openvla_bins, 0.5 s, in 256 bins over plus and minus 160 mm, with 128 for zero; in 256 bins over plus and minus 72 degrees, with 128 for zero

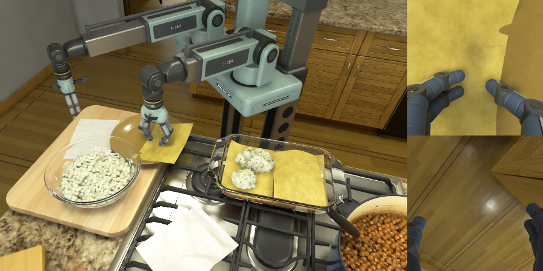R -544 -119 1308, -4 74 67, 50 60 -62, 126, tips 0 -75 146, 12 74 147, -12 74 147. L -163 11 1081, -5 73 68, -96 -23 18, 27, tips 0 22 145, 12 -21 146, -12 -22 146. Camera 1714, 4 -74 -67

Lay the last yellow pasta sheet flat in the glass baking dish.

128 128 128 128 128 128 255 128 128 128 128 128 128 128 128 128 159 111 95 131 127 133 55 128 128 128 128 129 128 128 128 128
